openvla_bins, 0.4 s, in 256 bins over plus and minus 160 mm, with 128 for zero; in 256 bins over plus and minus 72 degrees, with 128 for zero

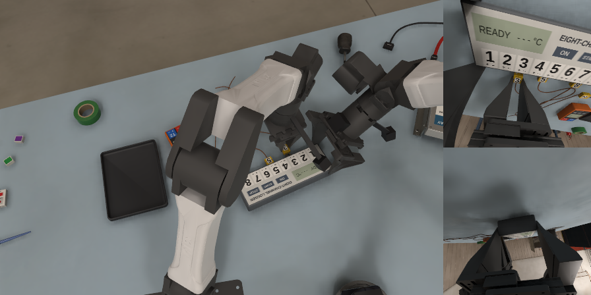R 220 20 886, -59 61 52, 39 79 -48, 70. L 138 -2 905, 0 32 95, -92 38 -12, 15. Camera 1670, -8 -49 -87

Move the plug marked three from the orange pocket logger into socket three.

128 128 128 128 128 128 203 128 127 127 128 128 128 16
